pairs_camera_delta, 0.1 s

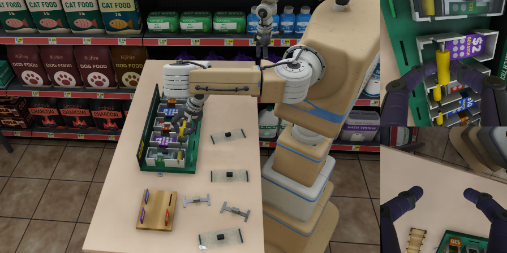R 316 -300 1466, 6 69 72, 15 71 -69, 54, tips 0 -36 146, 0 35 146. L -34 20 1294, -32 63 71, -94 -29 -16, 11, tips 0 14 146, 0 -14 146. Base. Camera 1051, -6 -69 -72

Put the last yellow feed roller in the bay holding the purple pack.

R: position x=+0 y=+0 z=+0 rotation rx=+0.0 ry=+0.1 rz=-0.1 grip=+1 thumb thumb_x=+0 thumb_y=+0 thumb_z=+0 index index_x=+0 index_y=+1 index_z=+0 | L: position x=+2 y=+14 z=+15 rotation rx=+0.2 ry=-0.1 rz=-0.1 grip=-11 thumb thumb_x=+0 thumb_y=-16 thumb_z=-7 index index_x=+0 index_y=+24 index_z=-11 | base forward=+0 left=+0 turn_left=+0.0
